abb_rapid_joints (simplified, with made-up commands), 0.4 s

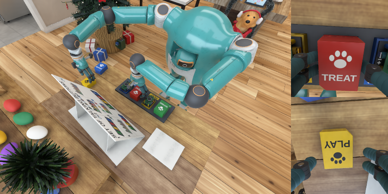R joints 84 70 -60 76 89 -89 -73, 573 -370 70, 0 1 -100, -13 99 1, 71, tips 0 -45 145, 12 44 146, -12 44 146. L joints 99 22 -71 92 -98 91 8, 415 -83 49, -1 -2 -100, 14 -99 1, 56, tips 0 37 145, 12 -36 146, -12 -36 146. Torso joints 436. Base. Camera 757 289 711, -43 -39 -82, -70 71 4
T_ROB_R: MoveAbsJ [83.9,69.7,-59.9,75.5,88.8,-89.0,-72.8], v10, fine, tool0;
T_ROB_R: g_MoveTo 71.4;
T_ROB_R: Set_thumb [0.0,-44.7,145.3];
T_ROB_R: Set_index [11.5,43.9,146.5];
T_ROB_R: Set_middle [-11.5,43.7,146.4];
T_ROB_L: MoveAbsJ [99.3,22.2,-71.0,91.9,-98.1,91.1,7.5], v10, fine, tool0;
T_ROB_L: g_MoveTo 55.8;
T_ROB_L: Set_thumb [0.0,37.0,144.6];
T_ROB_L: Set_index [11.5,-36.0,145.5];
T_ROB_L: Set_middle [-11.5,-35.9,145.7];
Set_torso [436.3];
Set_base [0.0,0.0,0.0];

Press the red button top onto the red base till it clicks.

T_ROB_R: MoveAbsJ [82.8,69.4,-60.0,75.6,88.3,-87.8,-72.8], v30, fine, tool0;
T_ROB_R: g_MoveTo 71.7;
T_ROB_R: Set_thumb [0.0,-45.0,145.3];
T_ROB_R: Set_index [11.5,44.3,146.5];
T_ROB_R: Set_middle [-11.5,44.1,146.4];
T_ROB_L: MoveAbsJ [99.7,22.4,-70.6,91.9,-97.6,91.4,7.4], v20, fine, tool0;
T_ROB_L: g_MoveTo 62.8;
T_ROB_L: Set_thumb [0.0,40.0,144.6];
T_ROB_L: Set_index [11.5,-39.9,145.5];
T_ROB_L: Set_middle [-11.5,-39.9,145.7];
Set_base [0.1,-0.1,0.0];
